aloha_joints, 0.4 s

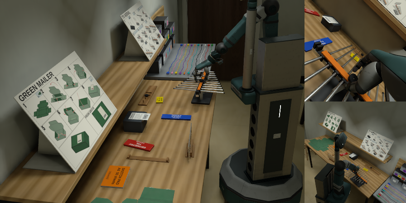R joints -79 -5 142 1 5, 122 403 153, -3 10 -99, 26 96 9, 21, tips 16 21 124, 15 71 125, 7 44 74. Torso joints 518. Base. Camera -1791 971 1025, 88 -12 -45, -16 -98 -7
[-1.375, -0.093, 2.483, 0.016, 0.083, 0.22, 0.016, 0.021, 0.124, 0.015, 0.071, 0.125, 0.007, 0.044, 0.074, 0.518, 0.000, 0.000, 0.000]

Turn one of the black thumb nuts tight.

[-1.416, -0.106, 2.475, 0.051, -0.434, 0.21, 0.015, 0.022, 0.124, 0.015, 0.071, 0.125, 0.007, 0.044, 0.074, 0.518, 0.000, 0.000, 0.000]
